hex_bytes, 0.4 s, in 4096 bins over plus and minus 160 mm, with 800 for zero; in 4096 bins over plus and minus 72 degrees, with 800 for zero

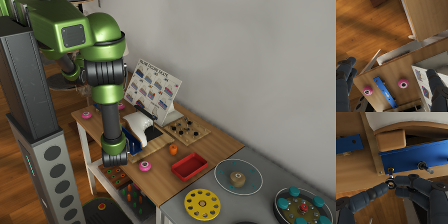R -304 850 1151, 0 100 -1, 58 0 -82, 9, tips 0 -14 130, 12 12 130, -12 11 130. L -412 736 1636, 0 100 0, 98 0 18, 126, tips 0 75 145, 12 -74 147, -12 -74 147. Base. Camera 960, 2 56 83, 100 -3 0

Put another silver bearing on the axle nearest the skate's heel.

8057FC8B6802809801FFF8007ED80880082380F80081C81B800800800800800800000800800800800800800800800800800800800
